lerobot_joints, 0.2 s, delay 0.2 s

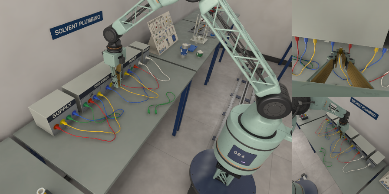R joints 80 43 88 0 50 10, 183 -840 903, -1 1 -100, -100 -1 1, 12. Torso joints 41. Camera 959 -192 1651, -67 -37 -65, -52 85 5
{"j1.pos": 79.6, "j2.pos": 42.7, "j3.pos": 88.4, "j4.pos": -0.4, "j5.pos": 49.6, "j6.pos": 10.4, "grip.pos": 7, "t1.pos": 40.8}

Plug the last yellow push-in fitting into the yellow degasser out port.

{"j1.pos": 79.8, "j2.pos": 43.7, "j3.pos": 87.6, "j4.pos": -0.1, "j5.pos": 48.5, "j6.pos": 9.8, "grip.pos": 0, "t1.pos": 40.8}
